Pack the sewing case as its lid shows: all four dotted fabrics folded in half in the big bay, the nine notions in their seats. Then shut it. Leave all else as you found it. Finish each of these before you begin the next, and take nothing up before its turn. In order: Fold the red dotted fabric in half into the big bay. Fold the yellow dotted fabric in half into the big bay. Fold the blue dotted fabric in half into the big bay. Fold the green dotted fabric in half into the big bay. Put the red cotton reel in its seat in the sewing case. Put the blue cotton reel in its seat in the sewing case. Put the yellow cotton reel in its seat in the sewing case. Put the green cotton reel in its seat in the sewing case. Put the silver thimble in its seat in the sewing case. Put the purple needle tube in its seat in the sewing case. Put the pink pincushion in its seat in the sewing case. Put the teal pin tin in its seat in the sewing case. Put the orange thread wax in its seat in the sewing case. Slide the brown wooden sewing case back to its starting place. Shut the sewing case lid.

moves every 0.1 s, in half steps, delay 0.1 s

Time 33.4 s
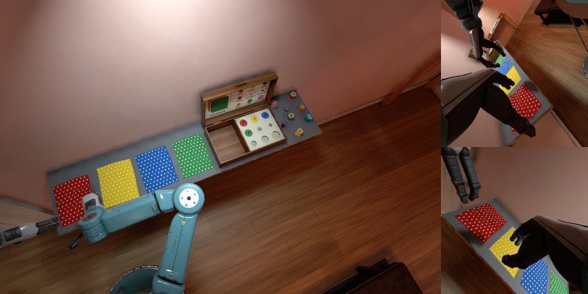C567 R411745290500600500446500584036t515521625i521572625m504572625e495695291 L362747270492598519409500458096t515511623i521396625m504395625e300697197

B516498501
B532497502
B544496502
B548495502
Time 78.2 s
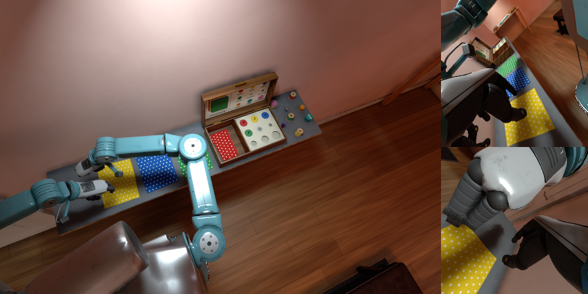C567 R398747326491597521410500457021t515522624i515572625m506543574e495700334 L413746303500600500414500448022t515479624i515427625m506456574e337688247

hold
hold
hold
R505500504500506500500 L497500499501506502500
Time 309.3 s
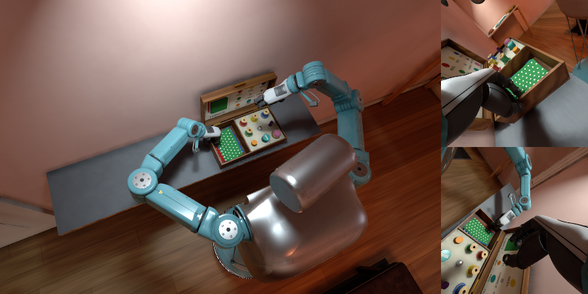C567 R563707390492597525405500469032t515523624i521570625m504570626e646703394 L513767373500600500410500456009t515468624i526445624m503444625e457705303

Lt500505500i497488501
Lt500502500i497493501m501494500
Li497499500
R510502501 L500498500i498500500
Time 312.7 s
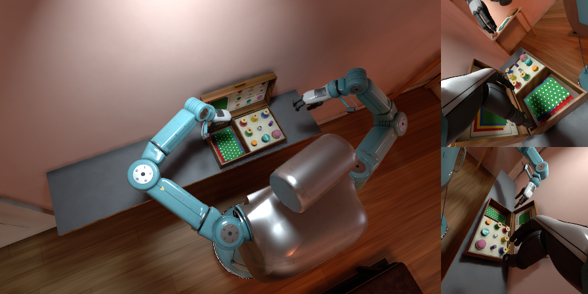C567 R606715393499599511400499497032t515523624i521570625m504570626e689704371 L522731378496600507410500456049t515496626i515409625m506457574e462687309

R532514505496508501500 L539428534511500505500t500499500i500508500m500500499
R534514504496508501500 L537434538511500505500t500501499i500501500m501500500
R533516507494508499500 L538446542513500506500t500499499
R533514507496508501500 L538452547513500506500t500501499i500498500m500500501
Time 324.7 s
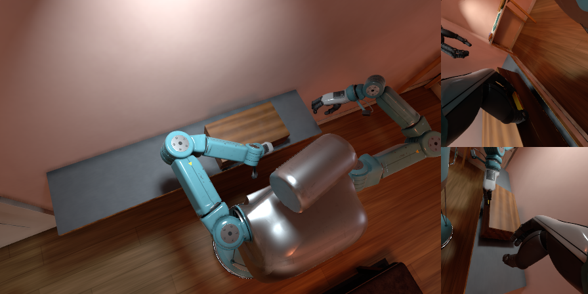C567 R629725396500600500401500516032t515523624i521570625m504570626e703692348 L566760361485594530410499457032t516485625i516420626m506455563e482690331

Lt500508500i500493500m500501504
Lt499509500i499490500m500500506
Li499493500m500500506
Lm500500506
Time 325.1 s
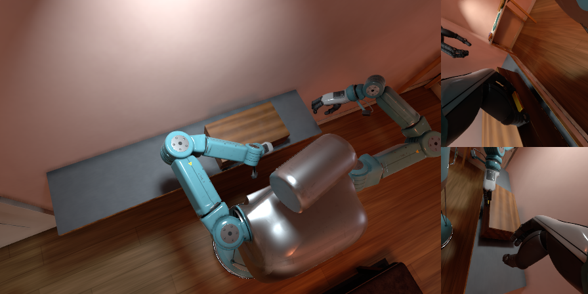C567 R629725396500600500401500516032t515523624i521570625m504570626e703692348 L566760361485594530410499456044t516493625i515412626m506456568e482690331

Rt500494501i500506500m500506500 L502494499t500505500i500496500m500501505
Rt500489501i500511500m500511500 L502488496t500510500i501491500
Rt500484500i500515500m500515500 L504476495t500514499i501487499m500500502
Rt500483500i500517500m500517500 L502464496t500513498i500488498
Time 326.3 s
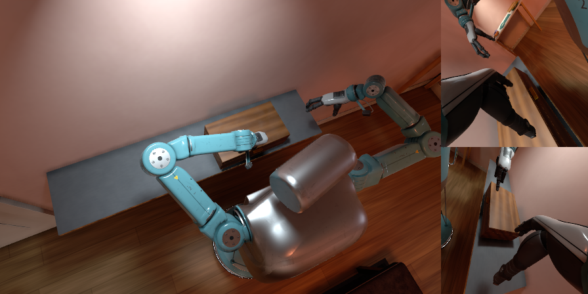C567 R629725396500600500401500516096t515488623i521606624m504606625e703693348 L552735357493599512414500449072t515512623i515395624m506457574e467673310

L431474479491488497500
L428478478491488497500
L422480477492490496500e461516423
L419482475492490496500
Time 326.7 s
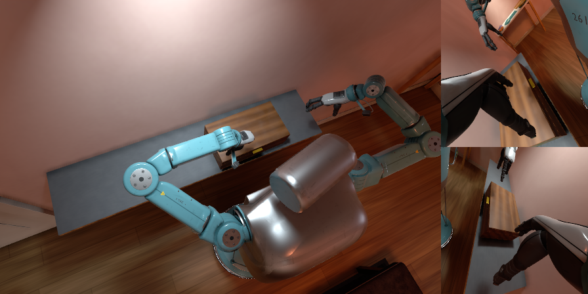C567 R629725396500600500401500516096t515488623i521606624m504606625e703693348 L537729352496600506419500442072t515512623i515395624m506457574e457677295

L416484471492488496500
L413486469493488497500
L409488467496490498500
L405492465496490498500
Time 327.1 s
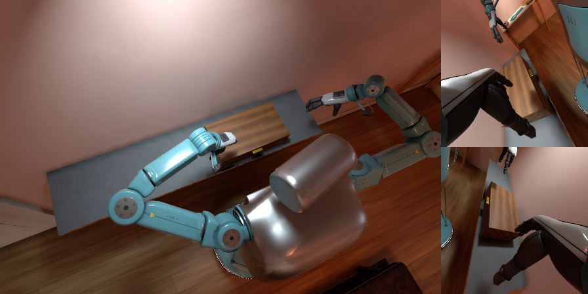C567 R629725396500600500401500516096t515488623i521606624m504606625e703693348 L519726346499600501423500436072t515512623i515395624m506457574e451684276

L413494466497490499500e494526418
L430498474498492501500
L456498484498494501500
L478500493
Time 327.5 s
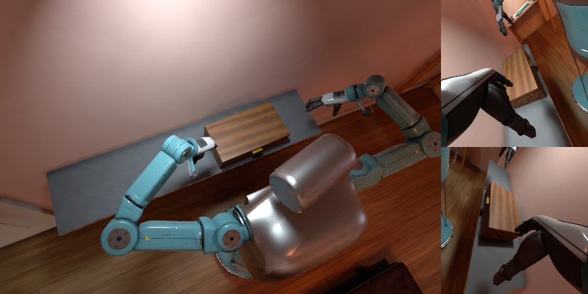C567 R629725396500600500401500516096t515488623i521606624m504606625e703693348 L503725339500600500428500431072t515512623i515395624m506457574e450689262

hold
hold
hold
hold
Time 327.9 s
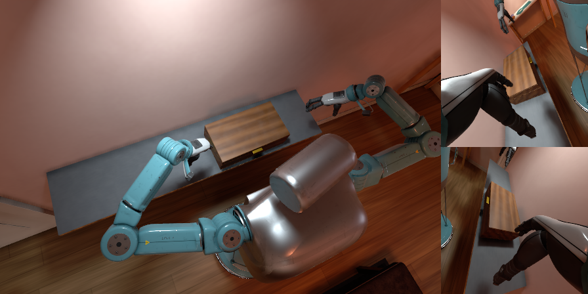C567 R629725396500600500401500516096t515488623i521606624m504606625e703693348 L501725339500600500428500430072t515512623i515395624m506457574e450689261

hold
hold
hold
hold
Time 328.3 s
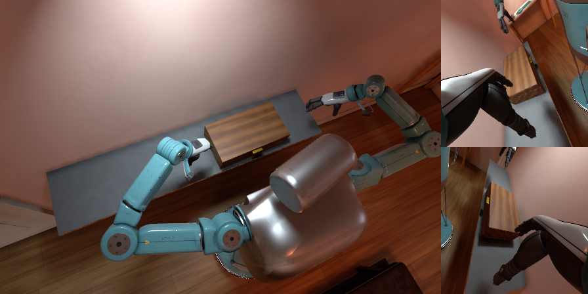C567 R629725396500600500401500516096t515488623i521606624m504606625e703693348 L501725339500600500428500430072t515512623i515395624m506457574e450689261

hold
hold
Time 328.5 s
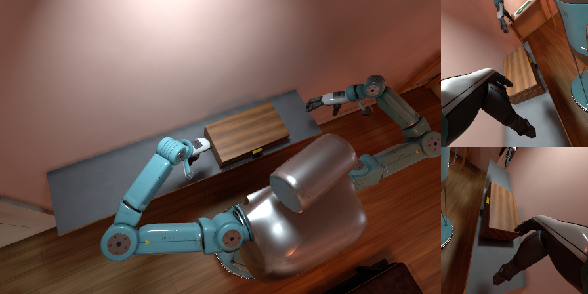C567 R629725396500600500401500516096t515488623i521606624m504606625e703693348 L501725339500600500428500430072t515512623i515395624m506457574e450689261

hold
hold
hold
hold
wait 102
done
